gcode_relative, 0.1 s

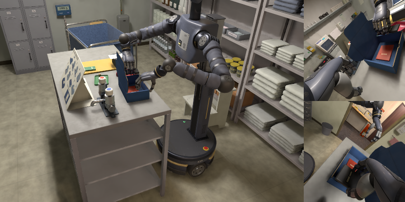R 481 -48 965, 0 2 -100, 3 100 2, 53, tips 15 12 124, 21 80 125, 4 79 125, -13 79 121, -27 77 109. L 497 272 1006, 14 -11 -98, -78 59 -18, 52, tips 15 -13 124, 21 -80 126, 3 -81 125, -13 -81 122, -27 -83 109. Base. Camera 942 1464 1748, -32 -77 -55, -93 37 2

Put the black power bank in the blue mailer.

T1 G91 G1 X3.3 Y22.0 Z-4.3 A-0.1 B0.1 C0.0 S38.1
T2 G91 G1 X0.0 Y0.0 Z0.0 A0.0 B0.0 C0.0 S52.2
